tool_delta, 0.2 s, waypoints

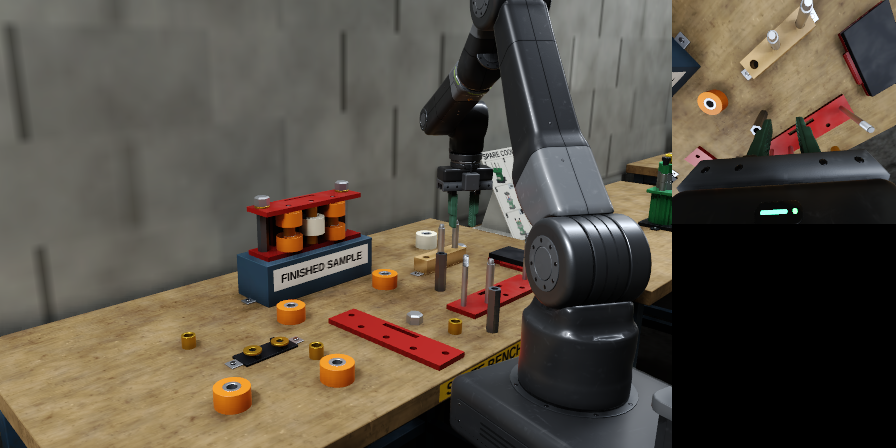R 276 360 1329, 0 100 -1, 98 0 17, 33. Base. Camera 504, 0 26 96, 100 1 0

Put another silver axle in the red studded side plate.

R551498495500501505500
